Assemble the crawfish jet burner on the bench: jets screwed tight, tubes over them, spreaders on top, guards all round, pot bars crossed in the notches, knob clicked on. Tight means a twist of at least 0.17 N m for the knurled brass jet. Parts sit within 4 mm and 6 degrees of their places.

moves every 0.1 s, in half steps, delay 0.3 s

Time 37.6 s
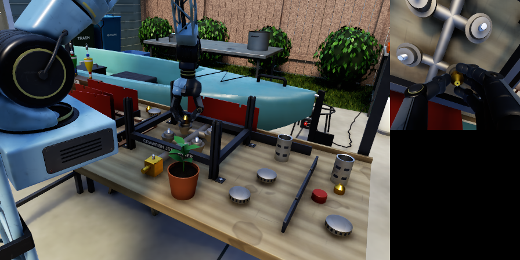C525 R494615523499600501408499539023t500481674i530510674m500527679r470509674e475449459

R497498501498604499500
R497498501498606499500
R497498501499606497500
R497498503498606499500e439500532
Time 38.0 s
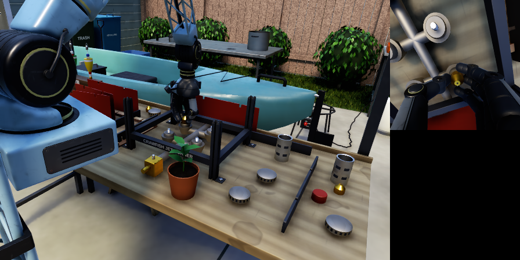C525 R493615522499600501472499596023t500480674i530510674m500527679r470509674e466448464

R497498503498606499500
R499498504498604499500t500520492i500499500m500476492r500499500
R499498504498604499500
R499498504499606502500
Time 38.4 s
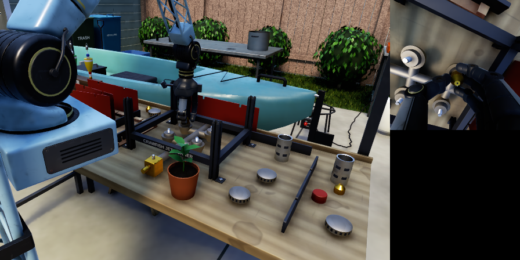C525 R492615522500600501540499592023t500480674i530510674m500527679r470509674e454448470

R500500504499606502500
R500500504497604501500
R500500504497604501500
R503500503499606502500e446520531
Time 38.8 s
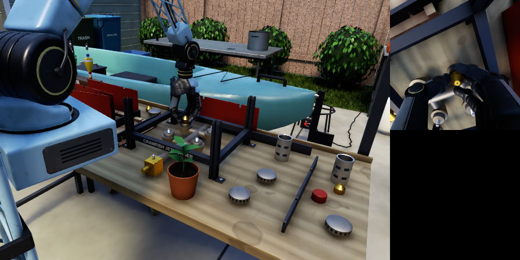C525 R492615523500600501593500536023t500480675i530509674m500527679r470508674e444450476

R503500503499606502500
R503500503497604501500t500521491i500499500m500474492r500499500
R503500503497602501500
R507500505500600500500
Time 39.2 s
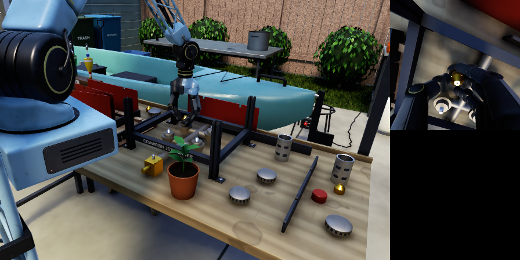C525 R492615524500600501588501452023t500481675i530509674m500527679r470508674e433454482

R504500500499600502500
R502502494499602504500t500518492m500472491
R498502495499602504500t500519492m500476492r500499499e456534526
R493502495499600502500m500473491r500497499
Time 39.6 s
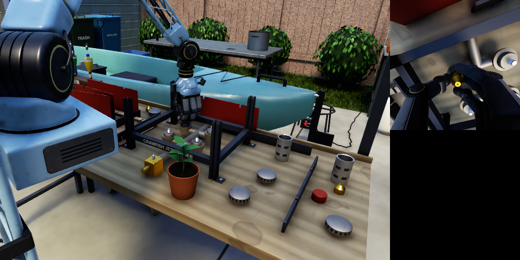C525 R494614525501600501535501406022t500482675i530509674m500528680r470508674e423459488

R493502495499598502500t500517493i500499500m500478493r500495498
R493502497499596504500t500506498m500490498r500497499
R489504500500596504500t500499500i500501500m500501500r500497499
R488504504501590503500m500504500r500496498e464530516
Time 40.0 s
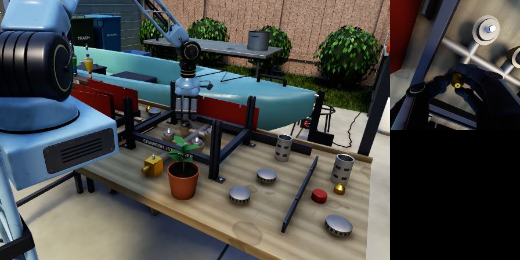C525 R495614524501600500473501404020t500482675i530508674m500526680r470513676e415465492

R483504511501576503500t500498500i500502500m500505500r500493498e465528514
R484504515501552503500t500498500i500502500m500506500r500492498e475520510
R489504513500526500500t500497500i500503500m500505500r500494498
R497502503t500493500i500509501m500505499r500506500
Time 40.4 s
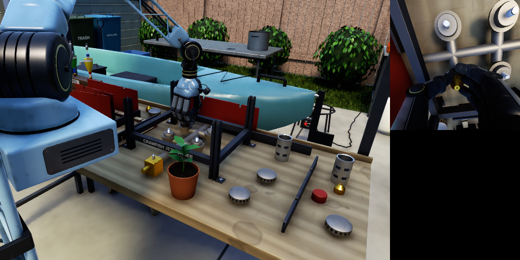C525 R495614522500600501422500437022t500481675i530509674m500526679r470519677e409471495

Rt500488500i500515503m500507499r500513502
Rt500489500i500515503m500504499r500514502
Rt500494500i500511502m500500499r500510501
R501500496i500506501m500497499r500506501
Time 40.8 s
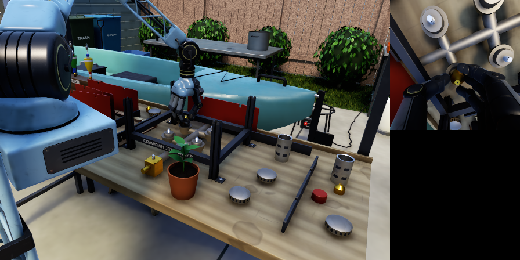C525 R494614525500600501416501446037t500474675i530518675m500534679r470519676e407472496

Ri500503501m500496500
Ri500502501m500496500
hold
hold
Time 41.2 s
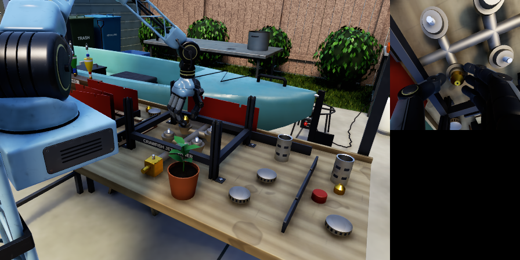C525 R494614524500600501416500446042t500468676i530529677m500533678r470529678e407472496

R500490500
R501480498
R503464497500496500500
R507452492500490500500t500499500i500501500r500502500
R519444484500484500500m500501500
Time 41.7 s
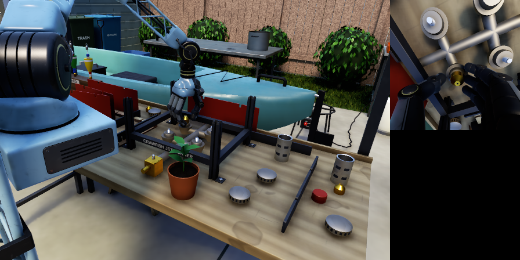C525 R494612524500600501416501446040t500468676i530530678m500531678r470529678e407471495

R534442472500480500500m500501500
R552448460500476500500i500501500
R565458452500472500500e550470481
R576468446500470500500e560478484
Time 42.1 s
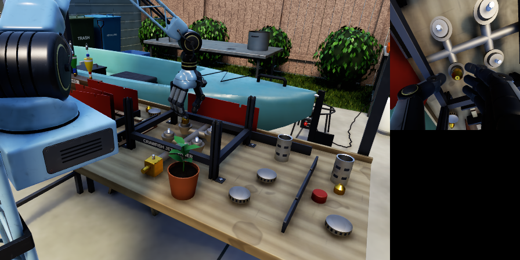C525 R498601521501600501422501437041t500467676i530530678m500531678r470531678e409463490

R583476440500470500500
R584478436500470500500
R585478434498470499500
R584476438500470500500
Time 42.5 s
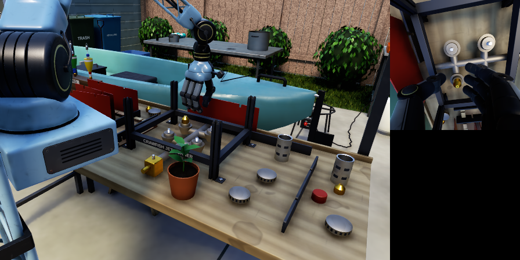C525 R514594509500600501438501422041t500467676i530531678m500531678r470531678e422457486

R584478438500470500500
R586484437501472498500e570496480
R586490437501472498500
R584498438500470500500
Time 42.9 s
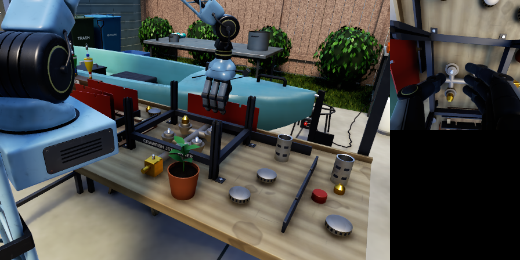C525 R532589495500600501457500410041t500467676i530531678m500532678r470531678e438453480

R586504437500470500500
R587510435501470498500
R584516436501470498500
R584518438501470498500e579522479
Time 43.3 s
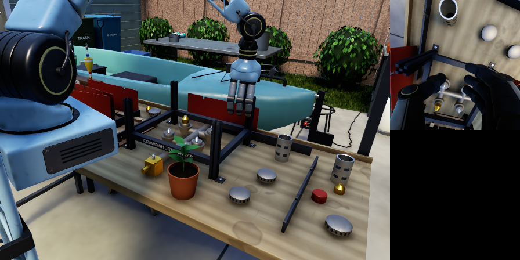C525 R551588481499600501478500402041t500467676i530531678m500532678r470531678e455454475

R586520437499470497500
R586518437499472497500
R584518436501472498500
R584518436501470498500
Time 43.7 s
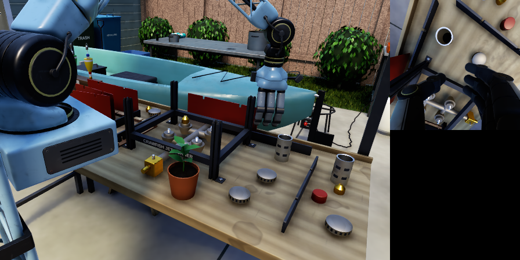C525 R567591469499600501499501400041t500467676i530531678m500532678r470531678e472458470

R584520436501470498500
R584520438501470498500
R586518437501470498500e572538457
R584518436501470498500e570544456
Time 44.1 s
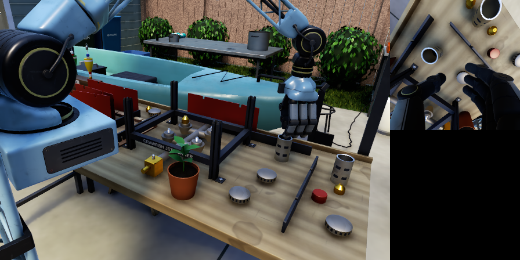C525 R585596455500600500521500402041t500467676i530531678m500532678r470531678e490464461

R584520438501472498500
R576526441501474498500
R567536448501476498500
R551550462501482498500
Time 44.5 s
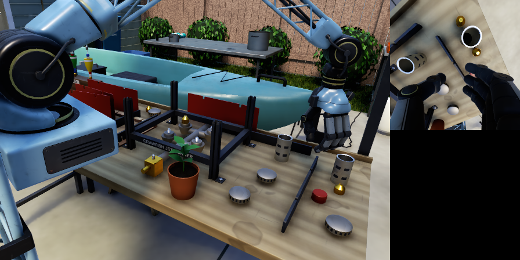C525 R603600441499600500543500410041t500467676i530531678m500532678r470531678e505473451

R538560474501488498500m500499500
R520562486501494498500
R508556495
R503540499
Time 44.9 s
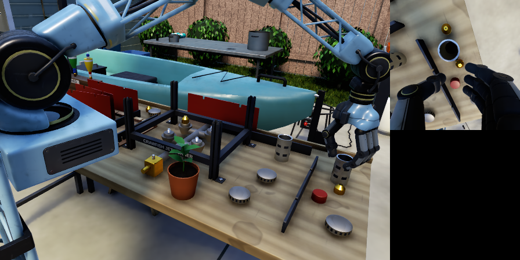C525 R616609431499600500557501418041t500467676i530531678m500532678r470531678e517484443

R500526500
R498512499500498500500
R498504499
hold
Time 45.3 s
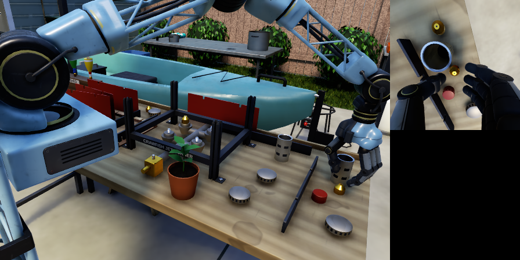C525 R619620430500600501558501419040t500467676i530531678m500531678r470531678e520490442

hold
hold
hold
R499500502
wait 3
R498502499
R497508501
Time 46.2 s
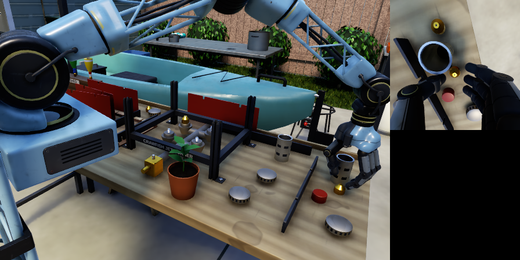C525 R618621430500600501559501419040t500467676i530531678m500531678r470531678e520490442

R496518500498500499500
R496526500
R496530500
R498532499t500501500i500498500m500498500r500499500
R501530498t500504500i500495500m500495500r500495500e503522508
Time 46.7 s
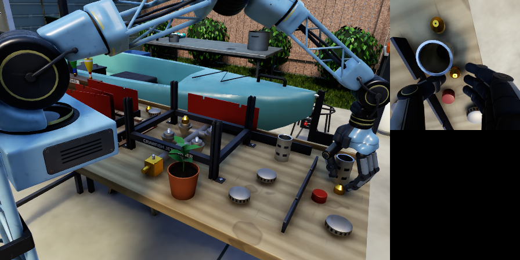C525 R618624430500600500559500419040t500467676i530531678m500531678r470531678e521492443

R500524500m500495500e504518506
R499516502t500504500i500495500m500495500r500495500
R500508500t500504500i500496500r500496500
Rt500501500i500499500m500499500r500499500
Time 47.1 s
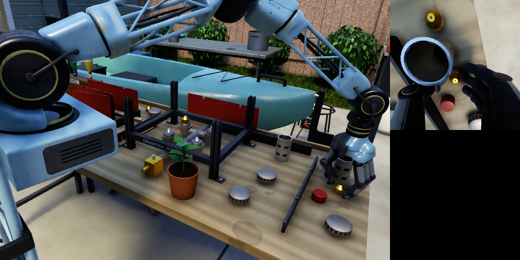C525 R617631430500600500559500419033t500470676i530527678m500526678r470527678e522496444

Rt500505499i500498499m500497499r500498499
Rt500510498i500495499m500494499r500495499
Rt500512496i500494498m500493498r500494498
hold
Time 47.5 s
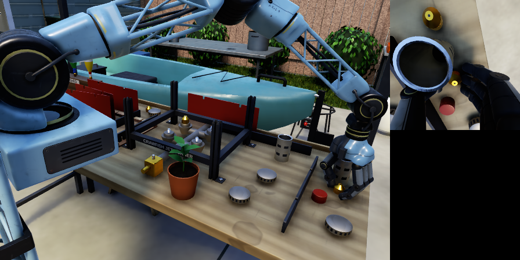C525 R617632430500600500559500419028t500472675i530524678m500524678r470525678e522497444

Rt500509497i500496499m500490497r500496499
Rt500507498m500489497
hold
Rm500488497
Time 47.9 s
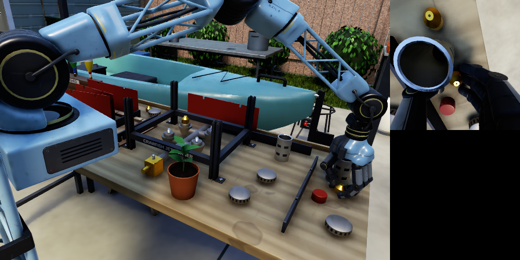C525 R617632430500600500559500419024t500478674i530518676m500525678r470518676e522497444

Rt500507498
hold
R500496500
R500488500
R500474500
R500456500
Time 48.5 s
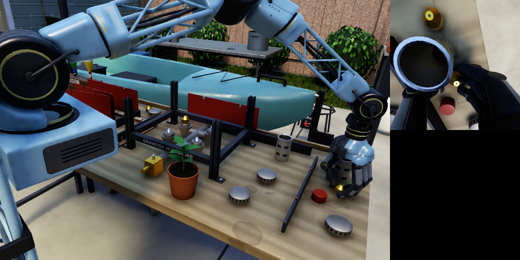C525 R617632430500600500559500419024t500478674i530517676m500525678r470517676e522497444

R500436500
R497422503500496500500
R486416508500486500500
R474418512500472500500
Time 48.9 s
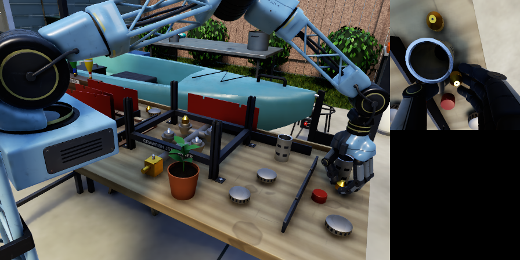C525 R618625430500600500559500419024t500478674i530517676m500525679r470517676e520491443

R458434520500454500500e459432506
R444450528499436502500
R429472535499420502500
R419484538499410502500i500499500m500487496
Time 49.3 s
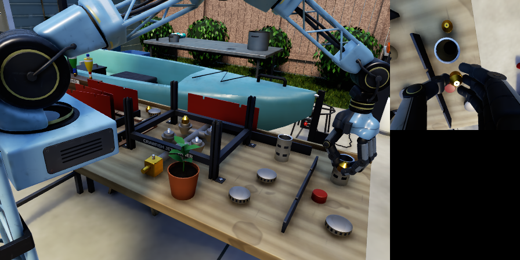C525 R614607432501600500570499429024t500478674i530517676m500525679r470517676e513477444

R412494539499404502500
R410500545500400500500
R408502544500398500500
R409500542499396502500
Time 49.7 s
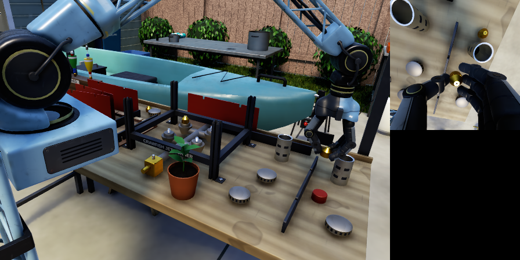C525 R598602439500600500598500482024t500478674i530516676m500525679r470517676e503462442

R409500542499396502500e466456483
R410502545499398502500e468460483
R408502544499398502500
R409500542499398502500
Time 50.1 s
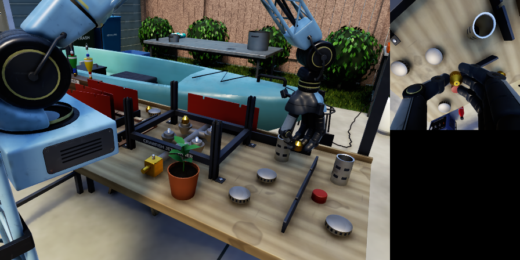C525 R576603450501600500577500564024t500478674i530516676m500525679r470517676e495450437

R412500541499398502500
R410502545500398500500
R408502544502398501500
R409500542501398503500
